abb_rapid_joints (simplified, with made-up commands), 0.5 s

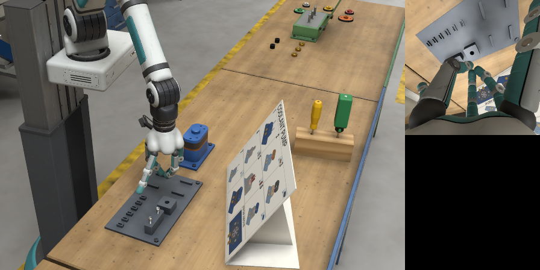R joints 42 34 105 0 41 -44, 453 -350 136, 0 0 -100, 100 4 0, 5, tips 0 -10 145, 112 -36 130, 7 8 146, -7 9 146, -110 -36 132. Torso joints 809. Base. Camera 853 -1444 1020, -22 81 -55, 96 28 3
MoveAbsJ [41.7,33.9,105.0,0.1,40.8,-44.2], v10, fine, tool0;
g_MoveTo 5.5;
Set_thumb [0.0,-10.2,145.5];
Set_index [112.2,-36.5,129.7];
Set_middle [7.0,8.5,146.3];
Set_ring [-7.0,8.5,146.4];
Set_little [-109.9,-35.8,131.8];
Set_torso [809.2];
Set_base [0.0,0.0,0.0];

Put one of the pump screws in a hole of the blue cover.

MoveAbsJ [46.3,43.9,95.6,0.1,40.2,-48.8], v200, fine, tool0;
g_MoveTo 19.3;
Set_thumb [0.0,-17.8,146.9];
Set_index [113.8,-36.9,128.0];
Set_middle [10.2,14.9,146.6];
Set_ring [-10.1,14.9,146.7];
Set_little [-112.5,-36.4,129.4];
